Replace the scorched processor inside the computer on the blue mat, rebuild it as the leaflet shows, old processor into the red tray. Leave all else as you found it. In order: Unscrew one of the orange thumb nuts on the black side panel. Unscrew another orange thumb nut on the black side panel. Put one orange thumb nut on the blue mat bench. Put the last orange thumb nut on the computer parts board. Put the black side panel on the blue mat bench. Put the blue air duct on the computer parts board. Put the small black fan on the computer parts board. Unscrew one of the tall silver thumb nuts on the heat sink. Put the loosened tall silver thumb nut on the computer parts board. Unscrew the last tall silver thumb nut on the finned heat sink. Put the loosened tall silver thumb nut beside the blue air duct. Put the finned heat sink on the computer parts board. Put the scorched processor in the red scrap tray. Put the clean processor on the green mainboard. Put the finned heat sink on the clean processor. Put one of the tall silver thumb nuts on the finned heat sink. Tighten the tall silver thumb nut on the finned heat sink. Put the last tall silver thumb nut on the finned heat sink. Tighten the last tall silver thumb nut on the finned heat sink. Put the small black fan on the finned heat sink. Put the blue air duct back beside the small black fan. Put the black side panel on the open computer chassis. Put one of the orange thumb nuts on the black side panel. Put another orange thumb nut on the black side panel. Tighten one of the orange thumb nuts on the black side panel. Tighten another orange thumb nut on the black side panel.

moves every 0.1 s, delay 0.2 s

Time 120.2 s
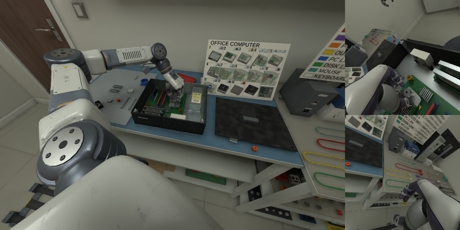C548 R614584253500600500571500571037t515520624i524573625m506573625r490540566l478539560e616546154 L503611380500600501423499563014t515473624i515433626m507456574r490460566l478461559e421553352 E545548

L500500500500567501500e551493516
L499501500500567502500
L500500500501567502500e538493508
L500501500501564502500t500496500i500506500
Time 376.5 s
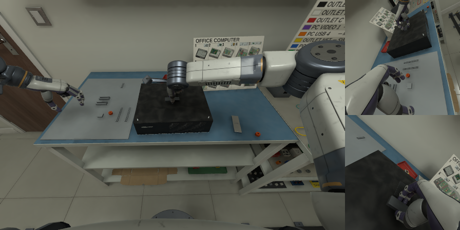C548 R500603371501600505495495600019t515530624i524564625m507564625r490543556l478542550e580540320 L395594349500600500416501446066t515494624i523413626m506413625r490460566l479461560e361553259 E501548

Rt500491500i500510500m500509500r500499502l500499501
Ri500506500m500506500r500498506l501498505
Rt500496500r500498505l501497505
Rr500497505l501499506
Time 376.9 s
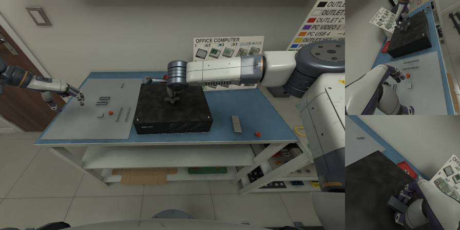C548 R500603371501600506495495600031t515524624i524570625m506570625r490543556l478542551e580539320 L395594349500600500416501446066t515494624i523413626m506413625r490460566l479461560e361553259 E501548

Rt500501500r500498503
Rr500499503l500500503
Rt500501501
Rl500500502
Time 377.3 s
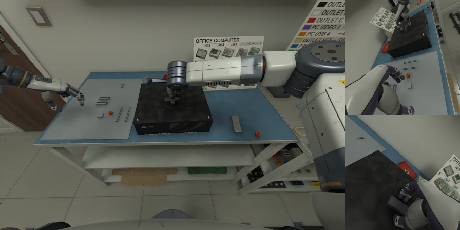C548 R500603371501600505495495600038t515520624i524573625m506573625r490539563l479539557e580540320 L395594349500600500416500446066t515494624i523413626m506413625r490460566l479461560e361553259 E501548

Rr500501501
Rr500501501
Rr500501501
R500499500r500500501
R500497499r500500501
R500490499
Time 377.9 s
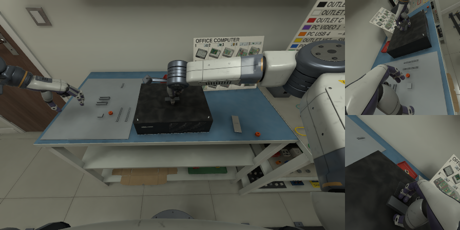C548 R500603371501600505495495600037t515521625i524573625m506573625r490540565l478539560e580539320 L395594349500600500416501446066t515494624i523413626m506413625r490460566l479461560e361553259 E501548

R500482499
R500481500
R500489500
hold
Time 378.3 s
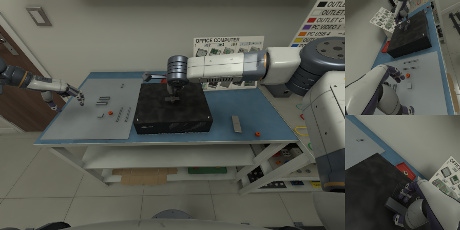C548 R500599371501600505495495600037t515521625i524573625m506573625r490540566l478539560e580538319 L395594349500600500416500446066t515494624i523413626m506413625r490460566l479461560e361553259 E501548

hold
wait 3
R500501501
hold
hold
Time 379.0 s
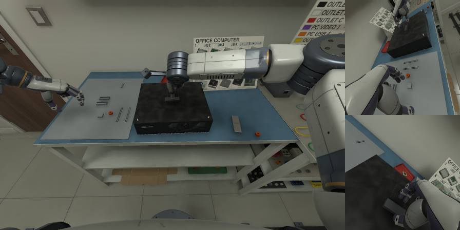C548 R500597371501600505495495600037t515521625i524573625m506573625r490540566l478539560e580537319 L395594349500600500416501446066t515494624i523413626m506413625r490460566l479461560e361553259 E501548

hold
R520495493t500504500i500496501m500496500 L509500507500490500500t500493500i500507500m500507500
R540491486500501500500e541492483 L517501514500479500500t500488500i500511500m500512500
R559492480t500503499i499500500m500499500e554493475 L524500518500473500500i500511500m500512500
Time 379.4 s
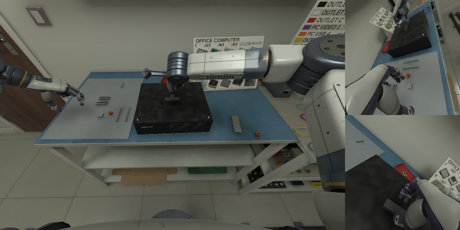C548 R500597371501600505495495600037t515521625i524573625m506573625r490540566l478539560e580537319 L395594349500600500416500446066t515494624i523413626m506413625r490460566l479461560e361553259 E501548

R563497478499501501500i500498500m500499500e558497469 L525499518500473500500t500489500i500512500m500512500
R565500477498501500500e559503464 L523500519500473500500t500491500i500505500m500505500
R564500478498501500500i500498500e557505459 L522502519500473500500t500497500i500506500m500505500
R565500477498501500500e555509454 L523501519500472500500t500497500
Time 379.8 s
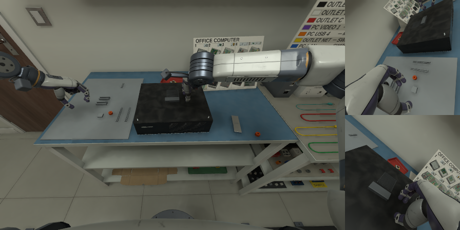C548 R519595365500600506496494600030t515525624i524571626m506570625r490540566l478539560e599535310 L402594356500600500437500422042t515482625i523425626m506426625r490460566l479461560e361552261 E501548

R565500477e551510449 L523501518500472500500t500499499
R565500477498501500500e547512445 L523505518500473500500t501493499i500504499m500504499r500500498l500500498
R565500477e542515441 L521510517500475500500t500498500i500502500m500501500r500499500l500500499
R564500478 L516514513500481500500t500495499i500503499m500503499r500500499
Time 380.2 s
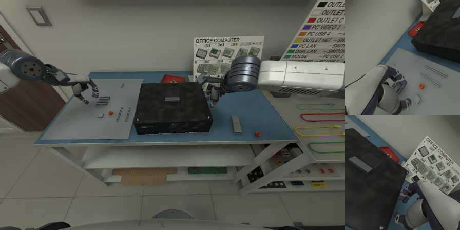C548 R545595356500600504498496600029t515525624i524569626m506569625r490540566l478539560e621538293 L411595363500600500470500405031t515477624i523431626m506431625r490460566l479461560e364550267 E501548

R565501477499501500500 L510516509500487500500t500502500i500498500m500499500r500500501l500500501
R564500477498501500500 L505517504500493500500
R564500478 L503518502500496500500t500503501m500498501
R560506480499501499500 L501518501
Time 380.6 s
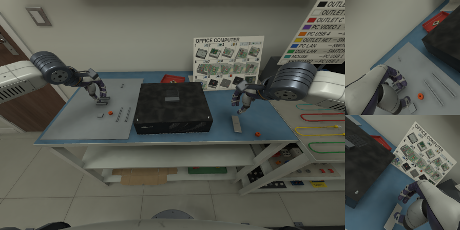C548 R570595347500600502498498600029t515525624i524569626m506569625r490540566l478539560e636545268 L417599368500600500496500400024t515472624i523433625m506433625r490460565l479461559e367548276 E501548

R554514482499501499500 L500519500
R537524487 L500519500
R518531493 L500518500
R505536498 L500518500
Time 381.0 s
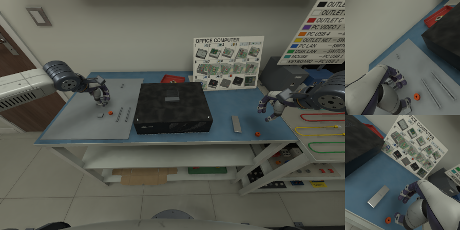C548 R594597338500600501500499600029t515525624i524569626m506569625r490540566l478539560e642555245 L418607369500600500500500400030t515475624i523431625m506431625r490460566l478461560e368550278 E501548

R501537500 L499519500
R500538500 L500519500
R500535500 L500517500
R500523500 L500511500
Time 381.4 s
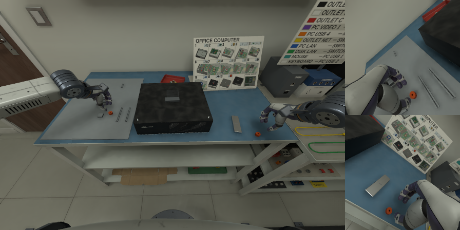C548 R599610337500600500500500600029t515525624i524569626m506569625r490540566l478539560e642557240 L418614369500600500500500400030t515475624i523431625m506431626r490460566l478461560e368553278 E501548

R500510500
hold
L500500500
hold
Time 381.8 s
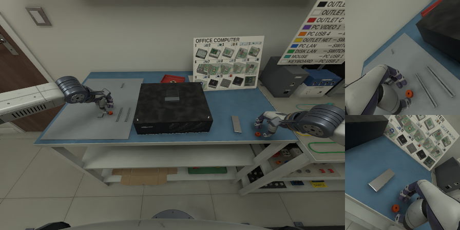C548 R599620337501600500500500600029t515525624i524569626m506569625r490540566l478539560e642557242 L418619369500600500500500400030t515475624i523431625m506431626r490460566l478461560e368554279 E501548

hold
hold
L500500501e500496500
hold
hold
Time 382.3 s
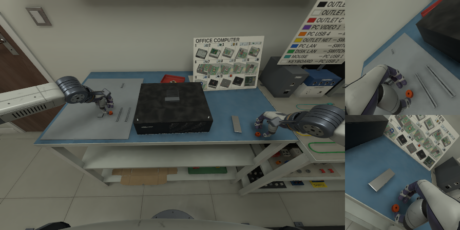C548 R599620337500600500500500600029t515525624i524569626m506569625r490540566l478539560e642557242 L418619369500600500500500400030t515475624i523431625m506431626r490460566l478461560e368554279 E501548

hold
hold
R499509500 L500509499
R499517500499501501500 L500517498
R500518500 L500518498
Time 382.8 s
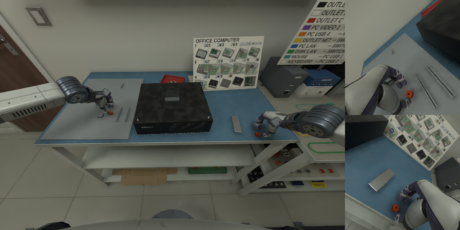C548 R599620337500600500500500600029t515525624i524569626m506569625r490540566l478539560e642557242 L418619369500600500500500400030t515475624i523431625m506431626r490460566l478461560e369553279 E501548

R500511501t500503501i500494500m500495500 L500511500t500494500i500504500m500506500
R500505500 L500505500
Rt500504500i500494500m500495500 Lt500494500i500504500m500506500
Rt500506500i500494500m500495500 Lt500495500i500504500m500506500
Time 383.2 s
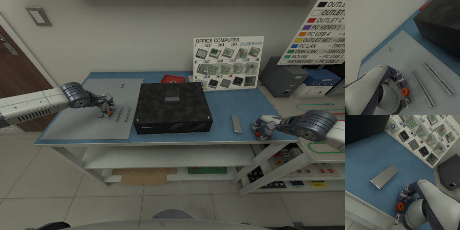C548 R599626337500600499501501600026t515526624i524566626m506567625r490540566l478539560e642557243 L418625369500600500500500400025t515473625i523433625m506434626r490460566l478461560e369555280 E501548

Ri500494500m500495500 Lt500496500i500504500m500506500
Rt500504500i500494500m500495500 Lt500495500i500504500m500506500
Rt500501500i500498500 Lt500500499i500504500m500501499
Rt500506498i499497499m500498499r500500499l501500499 Lt500497499i501500500m500502499
